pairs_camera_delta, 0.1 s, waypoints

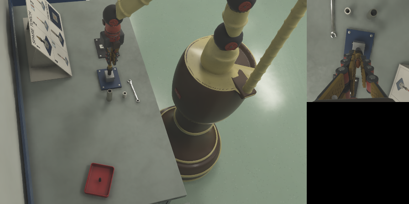R -193 -191 1603, -13 53 84, -88 32 -34, 8. Base. Camera 1432, 14 -53 -84

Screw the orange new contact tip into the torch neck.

position x=+0 y=+0 z=+0 rotation rx=-0.3 ry=+1.1 rz=+1.6 grip=-8 | base forward=+1 left=+0 turn_left=+0.0
